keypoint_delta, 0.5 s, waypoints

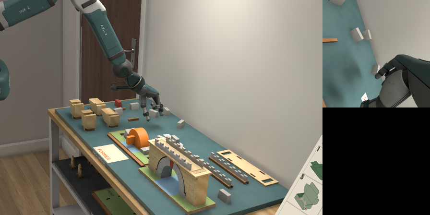R 20 645 1655, 32 91 -25, 68 -3 74, 38, tips 15 11 125, 15 84 126, 6 43 74. Base. Camera 732, 2 35 94, 100 -7 0

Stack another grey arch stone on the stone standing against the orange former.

R527541578598451486564454508t500501500i500500500m500500500 B501500500
